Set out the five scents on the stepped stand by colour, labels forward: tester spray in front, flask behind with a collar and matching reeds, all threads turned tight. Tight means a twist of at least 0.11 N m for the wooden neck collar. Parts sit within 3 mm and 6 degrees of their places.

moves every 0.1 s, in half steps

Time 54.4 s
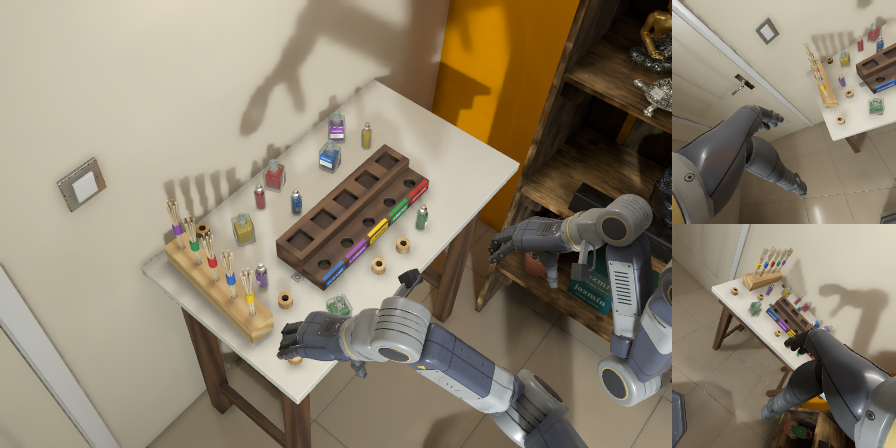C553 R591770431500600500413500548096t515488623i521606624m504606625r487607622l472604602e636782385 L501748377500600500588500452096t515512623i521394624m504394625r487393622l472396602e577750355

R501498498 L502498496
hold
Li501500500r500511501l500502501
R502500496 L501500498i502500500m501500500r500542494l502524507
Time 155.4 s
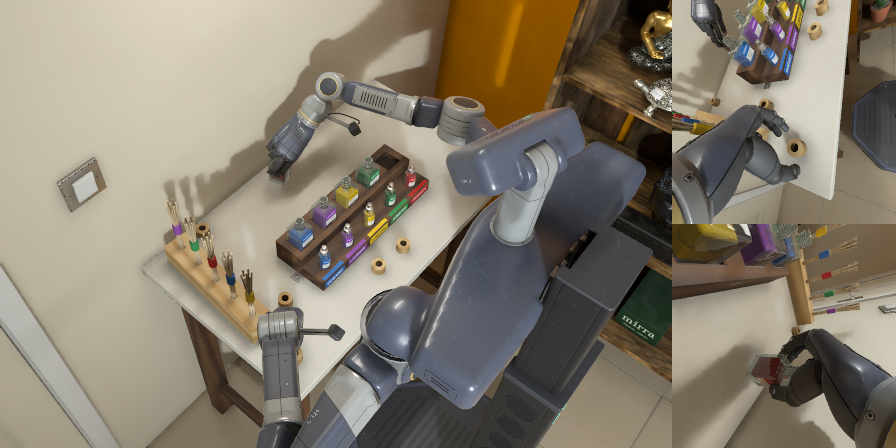C553 R473820542455587522456501410039t516519624i524573625m506573625r490540559l479540554e578776533 L484828421500599485498485401056t515488625i524418626m506418625r490460566l478461559e483759326

R576452526499564502500e616482528
R582450526499570502500
R583450525498572499500r499501499l500501499
R584456518498572499500e582470502 L501500498
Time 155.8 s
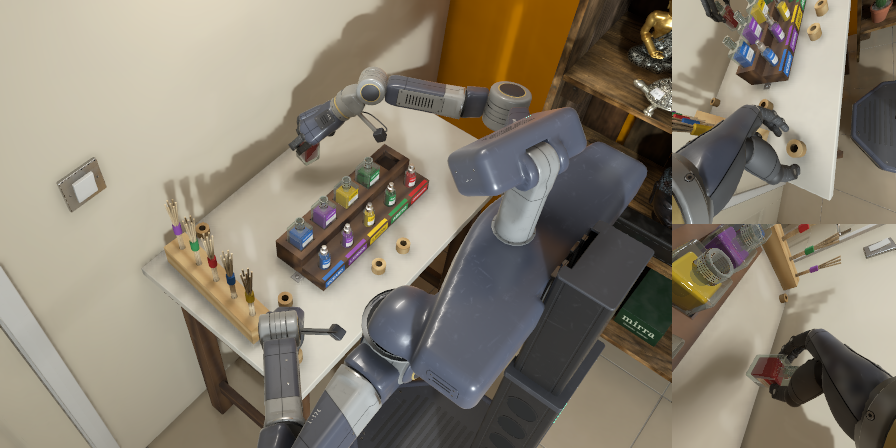C553 R492810549472586542417501444039t515519624i524573625m506573625r490541557l479540552e602768538 L485828421500599485498485401056t515488625i524418626m506418625r490460566l478461559e483759326

R582462516497574501500e567482496
R586472506498576499500r500502499l500501499e553488494
R589482495500578500500e535496493
R590492488500578500500e522504494
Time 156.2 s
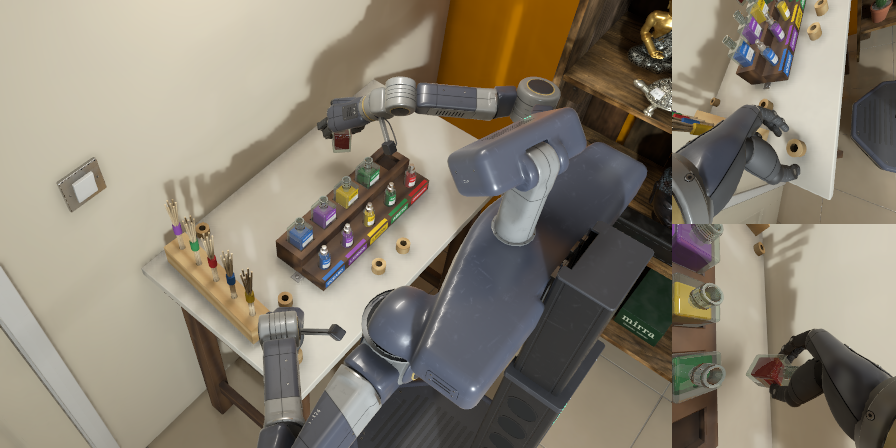C553 R512804551499587550400500498039t515519624i524573625m506573625r490543556l478541551e615766536 L484828421500599485498485401056t515488625i524418626m506418625r490460566l478461559e483759326

R591498485500578500500e508506497
R587508485500576500500e498510499
R580518486501570498500e487516501
R564524488499554497500e484504502
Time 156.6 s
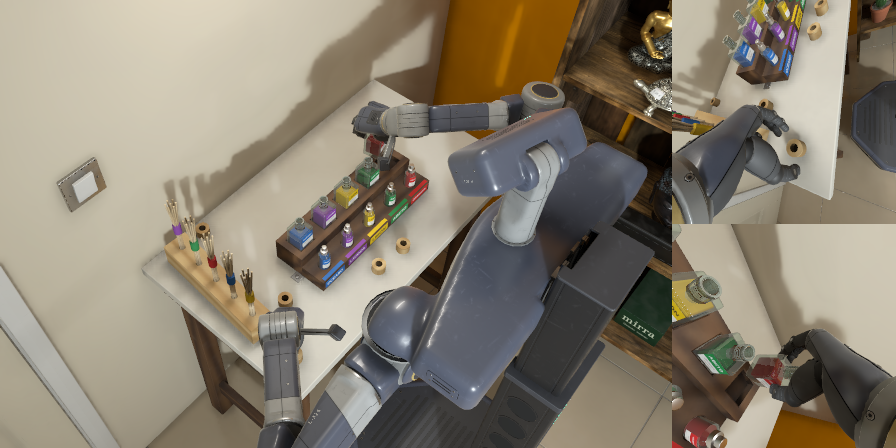C553 R532806548524587543414499551039t515519624i524573625m506573625r490543556l478542551e617769535 L484828421500599485498485401056t515488625i524418626m506418625r490460566l478461559e483759326

R541522491499536497500e489496504
R521512496499518497500
R508504497499506497500
hold
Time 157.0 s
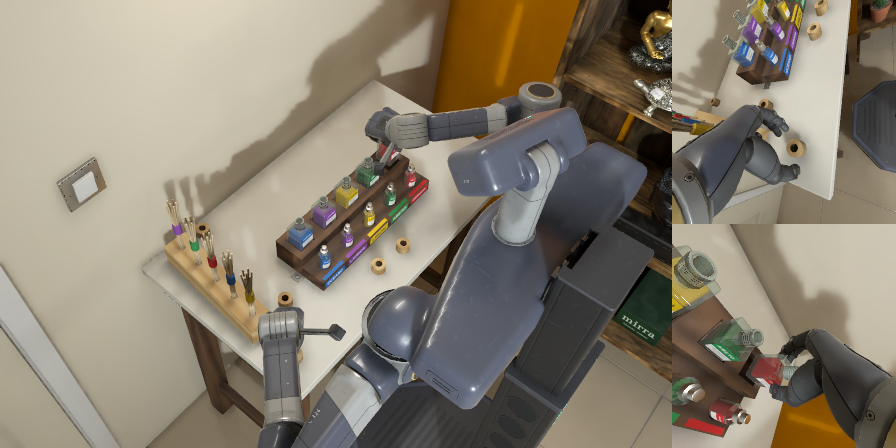C553 R538809547532587538424500565039t515519624i524573625m506573625r490543556l478542551e616769536 L484828421500599485498485401056t515488625i524418626m506418625r490460566l478461559e483759326

hold
R499498497
R499500497497498501500
R501504498
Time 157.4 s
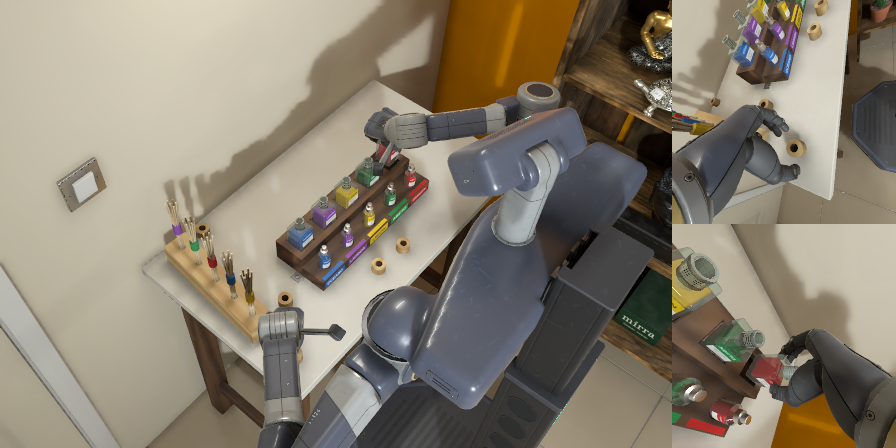C553 R537809547532587537424500565039t515519624i524573625m506573625r490543556l478542551e616769536 L484828421500599485498485401056t515488625i524418626m506418625r490460566l478461559e483759326

R501508498
R501514498
R502518496
R503518499
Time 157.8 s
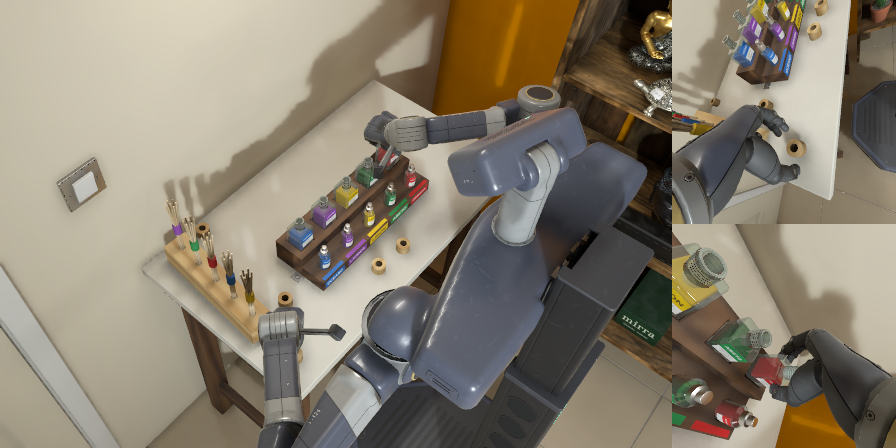C553 R537812547532587537424501564039t515519624i524573625m506573625r490543556l478542551e616771535 L484828421500599485498485401056t515488625i524418626m506418625r490460566l478461559e483759326

R503518499
R501512498
R501506498
hold
